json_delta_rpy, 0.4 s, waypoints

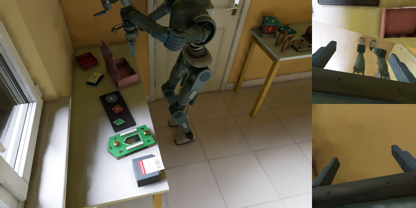R 625 -227 450, 95 22 -21, 20 5 98, 110. L 446 179 365, 0 0 -100, 0 -100 0, 110. Base. Camera 586 1310 1100, -17 -67 -73, -97 25 0

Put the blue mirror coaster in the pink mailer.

{"right": {"position": {"x": 0.0, "y": 0.8, "z": 0.2}}, "left": {"position": {"x": 50.9, "y": 16.7, "z": -80.0}, "rotation": {"roll": -2.4, "pitch": -4.0, "yaw": -24.4}, "grip": 0.88}, "base": {"forward": 0.0, "left": 0.4, "turn_left": 0.0}}
